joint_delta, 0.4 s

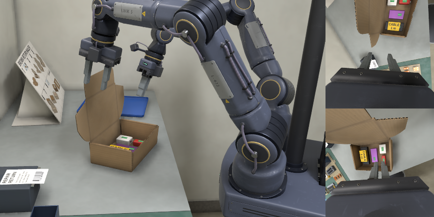R joints 15 33 42 94 -36 54 39, 517 -82 197, 22 29 -93, 1 -95 -30, 8. L joints -6 28 16 71 -31 79 -66, 556 169 300, 20 0 -98, -98 -2 -20, 46. Torso joints 486. Base. Camera 11 1098 632, 31 -88 -36, -94 -35 4

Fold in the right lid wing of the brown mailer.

R521629523207557672287492 L419648493305467555524500 B500500500
